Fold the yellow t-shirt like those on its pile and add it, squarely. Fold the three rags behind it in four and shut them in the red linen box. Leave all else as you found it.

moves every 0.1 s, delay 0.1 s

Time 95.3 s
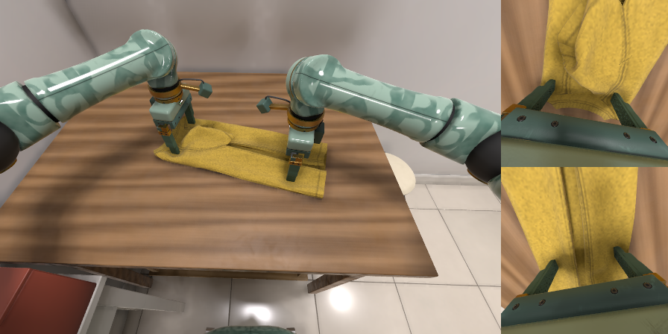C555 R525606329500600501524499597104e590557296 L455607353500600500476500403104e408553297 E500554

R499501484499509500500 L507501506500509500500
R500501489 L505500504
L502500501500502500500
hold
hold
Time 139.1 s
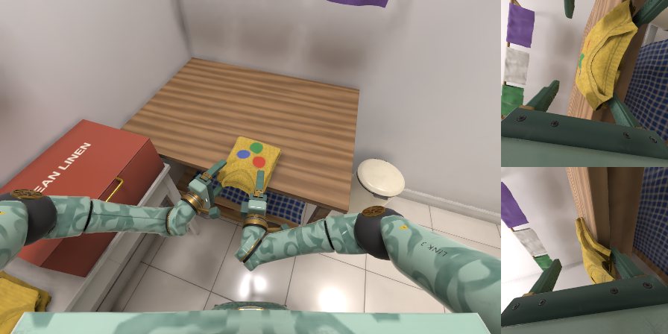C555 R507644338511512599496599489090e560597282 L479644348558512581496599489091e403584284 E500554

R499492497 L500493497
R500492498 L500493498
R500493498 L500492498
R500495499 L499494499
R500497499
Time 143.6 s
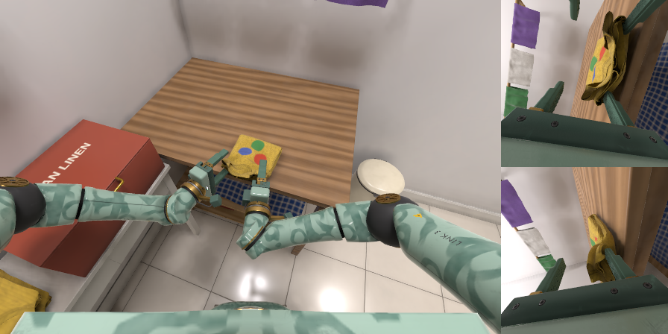C555 R508635343511512599496599489074e564593286 L481635353558512581496599489067e401579287 E500554

L500499500500500500492
R500500499500500500492
L500500499500500500492
R500500500500500500492
L500500500500500500492
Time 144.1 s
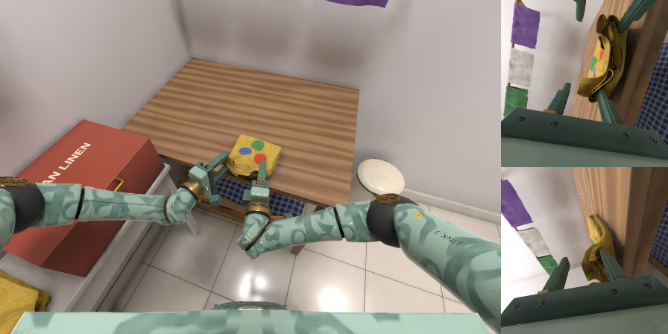C555 R508635343511512599496599489050e564593286 L481635353558512581496599489051e401579287 E500554

R500499500500500500492 L500499500
L500499500500500500492
R501499499500500500492
L500499500500500500492
R500500500500500500492
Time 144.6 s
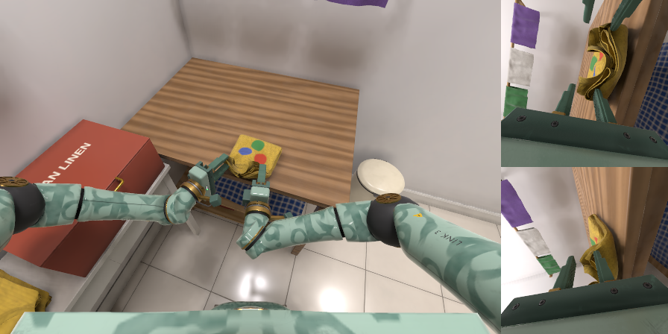C555 R508635343511512599496599489034e565593286 L481635353558512581496599488027e401579287 E500554

L500500499500500500492
R500500499500500500492 L500500499
R500499499 L500500499500500500492
R500499500500500500492
L500499500500500500496
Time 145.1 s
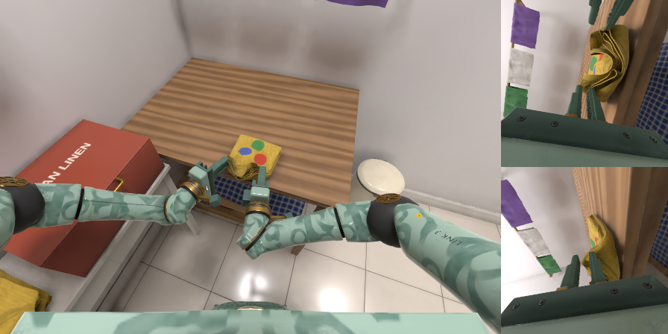C555 R508635343511512599496599489010e565593286 L481635353558512581496599488011e401579287 E500554

R500500500500500500496
R500500499 L500499500500500500497
R500500499500500500497
R500501499 L500501500
R500503500 L500504500
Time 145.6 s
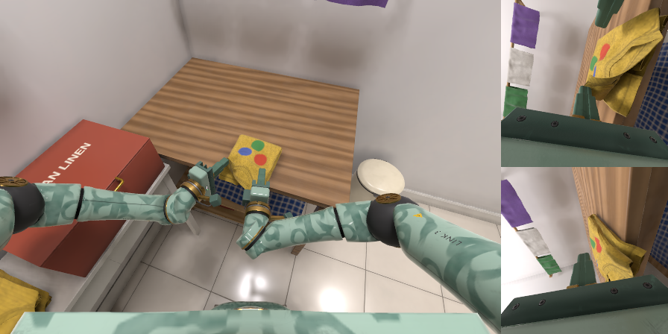C555 R508635343511512599496599489000e565593286 L481635353558512581496599488000e401579287 E500554

R500506500 L501506500
R500508500 L500508500
R501508500 L500509499
R501508500 L500509499
R500509500 L501509500
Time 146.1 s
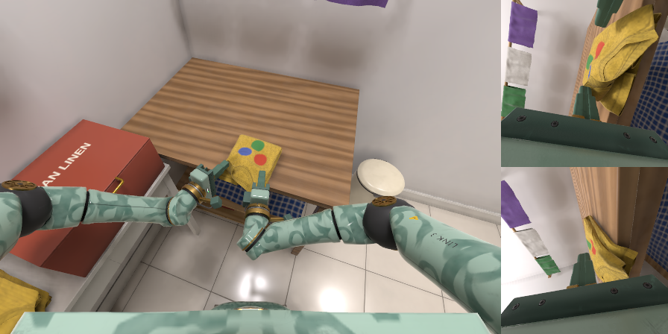C555 R509639343512512599496599489000e563594285 L481640353558512581496599488000e403581286 E500554

R499509500 L500509500e507504502
R500507500 L500508500
R501506500 L500506501
R501505500 L501504500
L500502500
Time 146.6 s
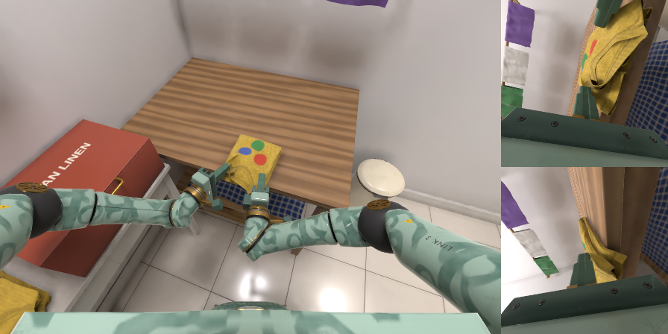C555 R509643344511512599496599489000e561595284 L481643353558512581496599488000e406583286 E500554

hold
hold
hold
R498495493497500501500e504497504 L498495493497500501500
R495490487493500502500 L496489487493500502500
R496487488491500503500 L496487488491500503500
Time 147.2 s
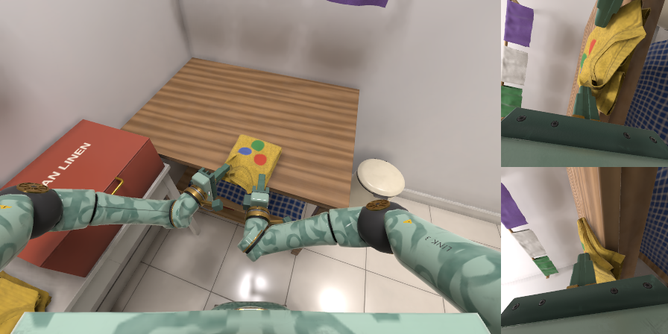C555 R508642342511515598495599486000e563594285 L480642351557515581495599485000e402580286 E500554

R498487493490500504500 L498487493490500504500
R500489498489500504500 L500489497489500504500
R500491500487500504500 L501489499487500504500
R501491502487501504500 L501490501487501504500
R501491502488501504500 L501490502488501504500
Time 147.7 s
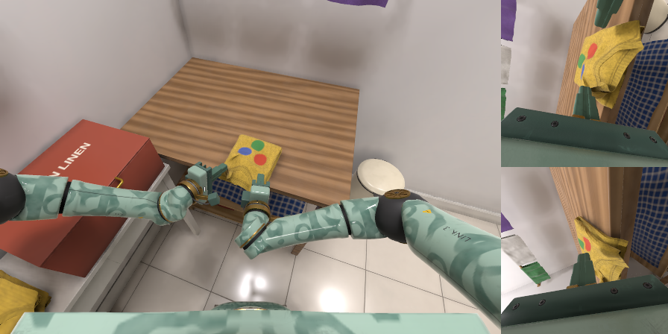C555 R507637339509533594489594468000e568591288 L480637349555532577489594468000e397572288 E500554

R501494502492500503500 L501494501492500503500
hold
hold
hold
R501500508498500501500 L503500506498500500500e506493507
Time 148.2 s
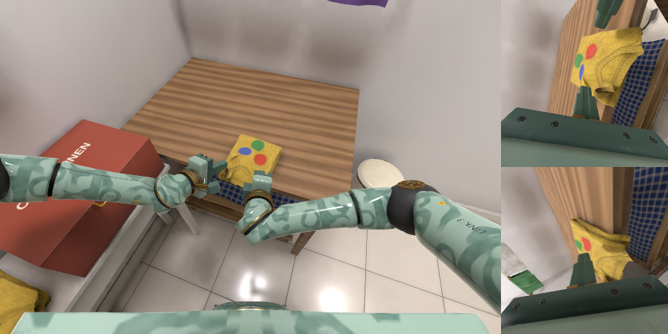C555 R507634340508544589485589457000e571588290 L480634349554543572485589457000e396565292 E500554

R502501517496500502500 L506500511496500501500e511490511
R503501522495500502500 L506501513494500502500
R503503520494500502500 L505502510494500502500
R503502517495500502500 L505501509495500502500
R503503515495500502500 L505501509495500502500
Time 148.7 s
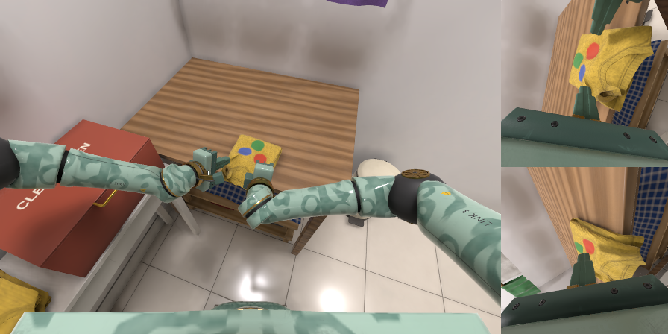C555 R508635348507550586483586451000e572583293 L482635354553549569484586451000e401561296 E500554

R502504513494500502500 L504500508494500502500
R502504511494500502500 L503500506494500502500
R501504507495500502500 L503501504495501502500
R501504505496500501500 L502501504496500502500
R501506504497500501500 L501503503497500501500
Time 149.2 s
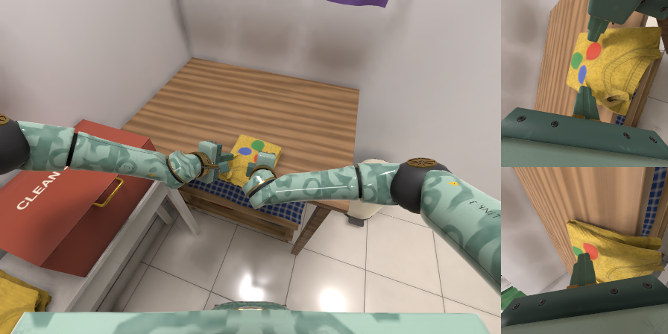C555 R509638355505559580480579443000e572579296 L484636358552558563480580443000e407555301 E500554

R501508503 L501506502
R501512502 L500512502
R501514501 L500515502
R501516501 L500519501
R500516500 L501519500
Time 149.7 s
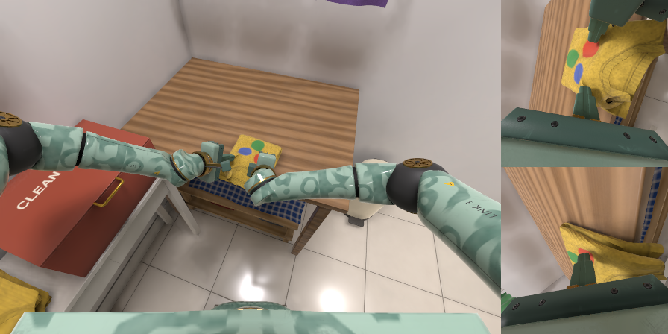C555 R510644356505561579479578441000e570580296 L484641360551560562480578441000e409561300 E500554

R500511499 L500512499
R500504499 L499504499
hold
hold
hold
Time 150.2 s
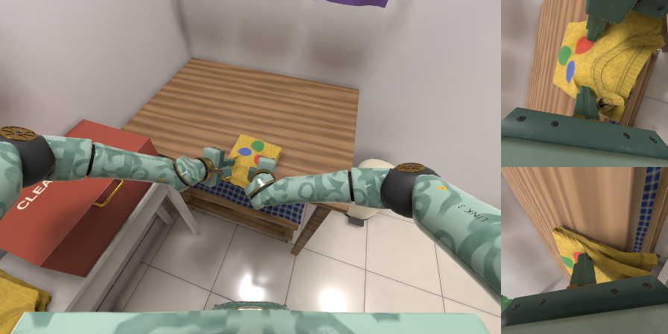C555 R510648356505561579479578441000e569581295 L484646360551560562480578441000e410564299 E500554

hold
L498499496
L496499493
L495500491
L495500490
L495500491e494497499
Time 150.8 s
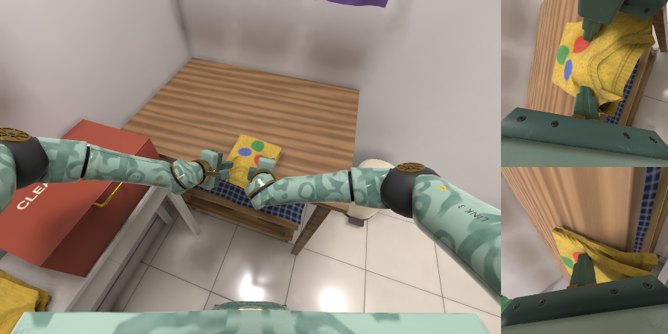C555 R510648356505561579479578441000e569581295 L483646357551560562480578441000e408564299 E500554

L495500491
L495500491
L494500490
L494501491
L495501491
